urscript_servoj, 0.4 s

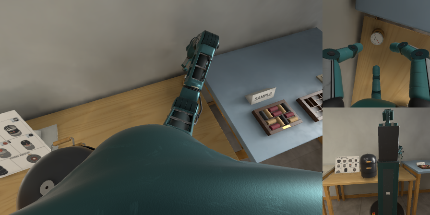R joints 31 41 79 18 -77 157, 601 -264 181, 11 -2 -99, -99 9 -11, 64, tips 0 -40 152, 35 20 152, -34 20 152. Torso joints 642. Base. Camera 92 -11 776, 44 -8 -89, -17 -99 0
servoj([0.5341, 0.7200, 1.3734, 0.3144, -1.3451, 2.7414])
rq_move(145)
set_thumb([0.000, -0.040, 0.152])
set_index([0.035, 0.020, 0.152])
set_middle([-0.034, 0.020, 0.152])
set_torso([0.642])
set_base([0.000, 0.000, 0.0000])

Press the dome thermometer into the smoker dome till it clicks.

servoj([0.5196, 0.7072, 1.1651, 0.2715, -1.1406, 2.7828])
set_middle([-0.035, 0.020, 0.152])
set_base([0.000, 0.000, 0.0001])
